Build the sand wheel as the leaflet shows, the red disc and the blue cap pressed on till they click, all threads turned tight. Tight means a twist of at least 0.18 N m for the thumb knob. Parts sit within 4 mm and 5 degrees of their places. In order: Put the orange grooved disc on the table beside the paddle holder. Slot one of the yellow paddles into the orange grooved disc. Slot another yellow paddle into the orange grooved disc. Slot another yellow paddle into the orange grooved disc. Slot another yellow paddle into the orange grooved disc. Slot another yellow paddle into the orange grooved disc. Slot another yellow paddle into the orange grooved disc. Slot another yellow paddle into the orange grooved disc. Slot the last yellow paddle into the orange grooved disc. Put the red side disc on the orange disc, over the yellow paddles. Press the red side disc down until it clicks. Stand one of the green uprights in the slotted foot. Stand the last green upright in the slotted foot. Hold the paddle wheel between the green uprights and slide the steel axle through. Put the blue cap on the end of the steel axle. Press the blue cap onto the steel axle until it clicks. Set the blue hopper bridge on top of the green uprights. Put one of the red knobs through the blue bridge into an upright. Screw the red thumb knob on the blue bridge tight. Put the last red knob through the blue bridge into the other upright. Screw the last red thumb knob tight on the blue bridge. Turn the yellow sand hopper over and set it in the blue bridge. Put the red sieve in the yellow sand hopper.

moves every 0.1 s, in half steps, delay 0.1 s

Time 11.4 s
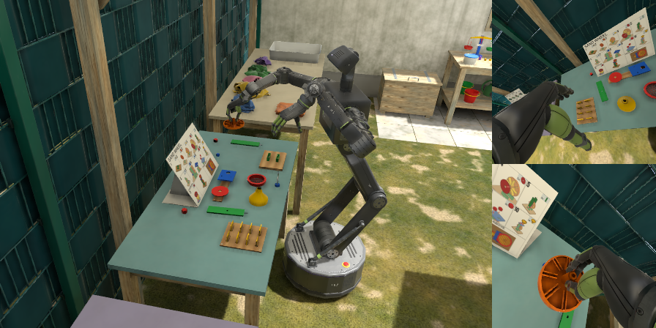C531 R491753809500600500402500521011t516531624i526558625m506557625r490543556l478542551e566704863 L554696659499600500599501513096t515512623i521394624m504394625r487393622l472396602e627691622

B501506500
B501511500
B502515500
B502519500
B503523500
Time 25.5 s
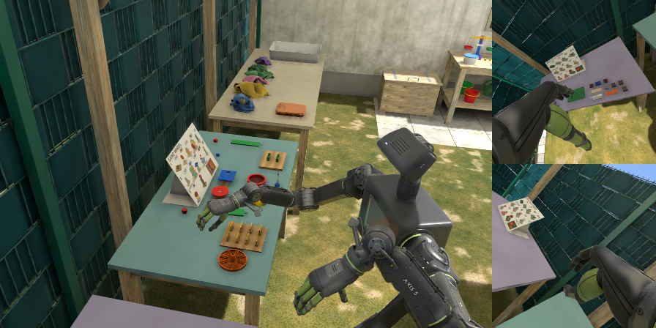C531 R473750558446581476430441459035t515522624i524571625m506572626r490540566l479539559e577756613 L556696427499600500599501513096t515512623i521394624m504394625r487393622l472396602e630691391

R514508496481502484500
R508504500489502490500
R504500501
hold
hold
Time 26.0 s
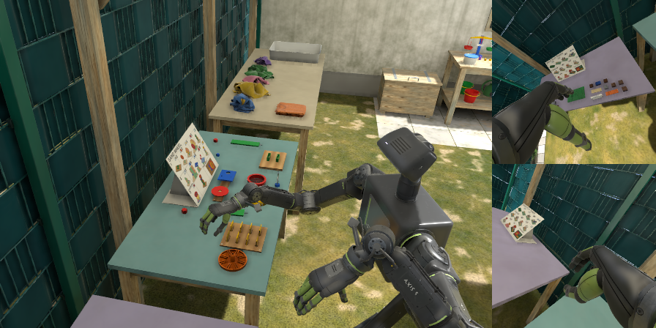C531 R477753556457583463422446469035t515522624i524571625m506572626r490540566l479539559e579758611 L556696427499600500599501513096t515512623i521394624m504394625r487393622l472396602e630691391

R502498501
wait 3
R503498503
hold
hold
R503500503t500501500i500499500m500498500
R505506517501504498500t500511500i500489500m500489500
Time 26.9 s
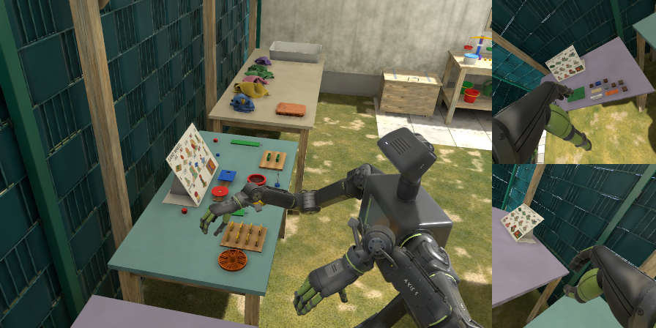C531 R477753556457583464422446469035t515522624i524571625m506572626r490540566l479539559e579758611 L556696427499600500599501513096t515512623i521394624m504394625r487393622l472396602e630691391

R509514535504508493500t500507499i499496500m500496499r500500499
R516526560505514486500t500503500i500496500m500496500r500501500
R520540582506520482500t500503500i500496500m500496500r500500501
R523546595509522479500m500495500r500500501
R525548601511524478500t500504500
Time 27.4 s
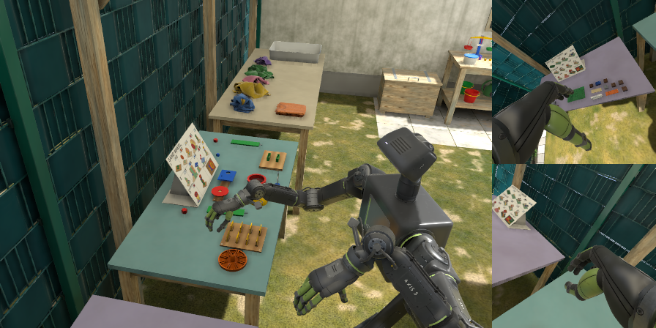C531 R480761571463589472413457477019t515530624i524563626m506563626r490540566l479539559e583758616 L556696427499600500599501513096t515512623i521394624m504394625r487393622l472396602e630691391

R524550603511526478500t500507498i499495498m500496498r500500499
R524552603508526477500t501516495i499491497m500491497r500500497l500500498
R523550601508524477500t500500501i500501500m500500501r500500499l500500501
R525550601510524477500t500495502r500500501
R526550603510526477500m500505502l500500501
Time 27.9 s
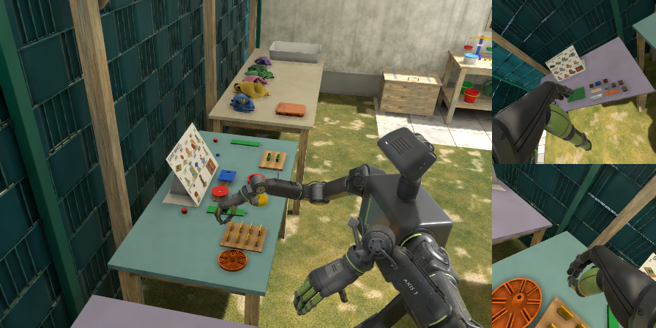C531 R487775600478597487403478496003t515539623i523557624m506557625r490540565l479539559e591756626 L556696427499600500599501513096t515512623i521394624m504394625r487393622l472396602e630691391

R523550601509526479500m500502500
R522548598509524479500
R521544587509522481500
R516532566508516485500
R511520542506510490500
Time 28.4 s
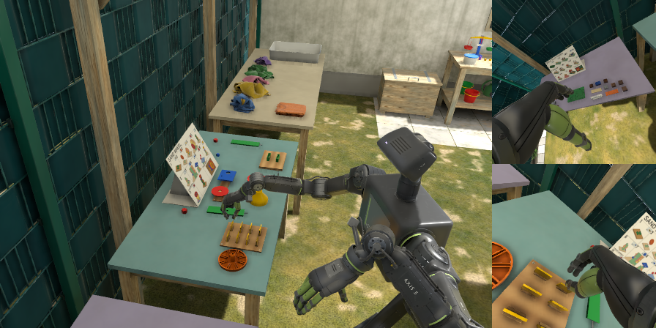C531 R493789626496600498402496517013t515533624i524561625m506561625r490540566l478539559e594753631 L556696427499600500599501513096t515512623i521394624m504394625r487393622l472396602e630691391

R506508521
hold
R502498499500500500500
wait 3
R501496498
hold
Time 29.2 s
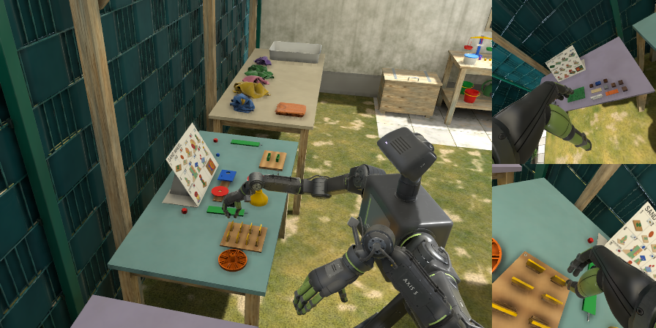C531 R494791630499600500402499520013t515533624i524561625m506561625r490540566l478539559e594752631 L556696427499600500599501513096t515512623i521394624m504394625r487393622l472396602e630691391

hold
hold
R499522498
R499542496
R501532496
R502508499
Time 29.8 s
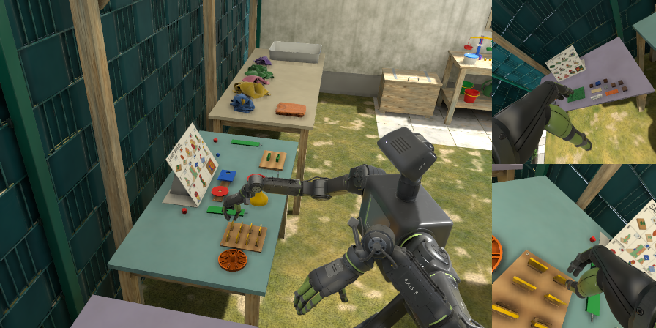C531 R494796629499600499402499520013t515533624i524561625m506561625r490540566l478539559e594754630 L556696427499600500599501513096t515512623i521394624m504394625r487393622l472396602e630691391

hold
hold
hold
R502498499
R502504499
R502516499
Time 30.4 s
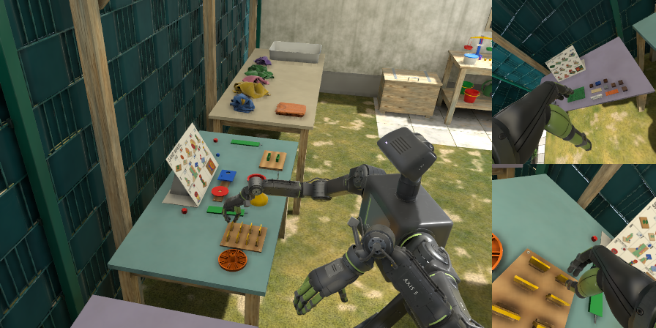C531 R494797629499600500402499520013t515533624i524561625m506561625r490540566l478539559e594754630 L556696427499600500599501513096t515512623i521394624m504394625r487393622l472396602e630691391

R502524499t500506500i500496500m500495500
R502526499
R502520501t500506500i500495500m500495500
Rt500505500i500495500m500495500
Rt500505500i500495500m500495500
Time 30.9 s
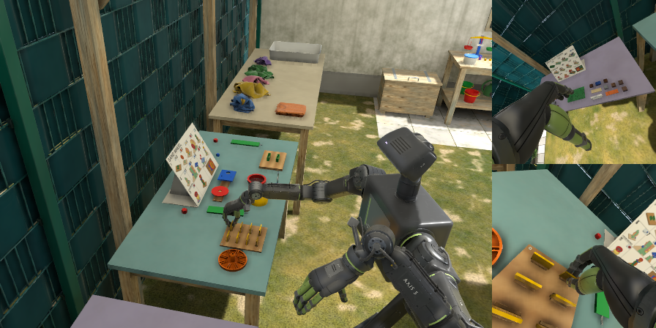C531 R494803629499600500402499520003t515538625i524556625m506556625r490540566l478539559e594756628 L556696427499600500599501513096t515512623i521394624m504394625r487393622l472396602e630691391

Rt500502500i500497500m500499500
Rt500509497i499497499m500497498r500500499
Rt501516494i498495497m499494496r500500497l500500497
Rt502520492i498493496m499492495l501500497
Rt502518492i498492496r500500497
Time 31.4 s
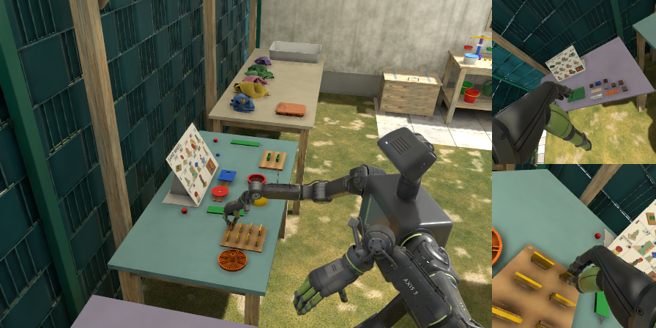C531 R494803629499600500402499520000t515540625i524555626m506555626r490540564l478539558e595756628 L556696427499600500599501513096t515512623i521394624m504394625r487393622l472396602e630691391

R502496499t502518493i498490497m499490496r500500497l501501498
R502490499r500500497l501500498
R502480499r500500497l500500498
R500460494500502500500r500500497l500500498
R502446485
